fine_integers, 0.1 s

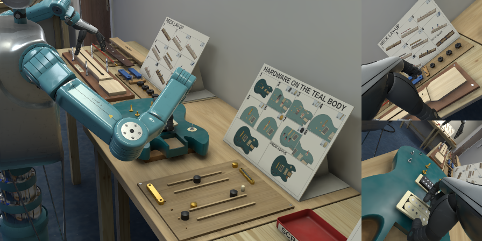R 441 -245 926, 0 1 -100, 11 99 1, 26, tips 16 18 107, 16 76 108, 6 43 68. L 420 318 1048, 0 0 -100, -100 0 0, 96, tips 15 12 123, 21 -106 124, 4 -106 125. Base. Camera -294 -1509 1612, 49 77 -41, 85 -53 1
44093,-24466,92554,-1692,-31362,-120,2615,1620,1847,10670,1615,7575,10756,611,4349,6807,42030,31820,104847,-22193,22215,-46,9600,1521,1197,12310,2117,-10567,12424,410,-10621,12529,0,0,0

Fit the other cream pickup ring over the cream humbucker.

44079,-24497,92472,-1697,-31370,-113,2320,1613,2077,10559,1610,7366,10697,609,4350,6797,42034,31825,104848,-22192,22215,-48,9600,1521,1197,12310,2117,-10567,12424,410,-10621,12529,1,-2,0
